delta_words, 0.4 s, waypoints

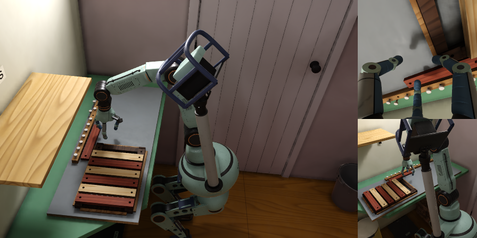R -282 1185 1260, 0 100 4, -88 2 -48, 71, tips 0 -43 147, 38 22 147, -38 22 147. Base. Camera 1262, 4 65 76, 100 -6 0

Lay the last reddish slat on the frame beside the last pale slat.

R left 32 down 4 away 74 tipaway 4 cw 28 tipright 1 close 1t500500500i500501500 B500500500
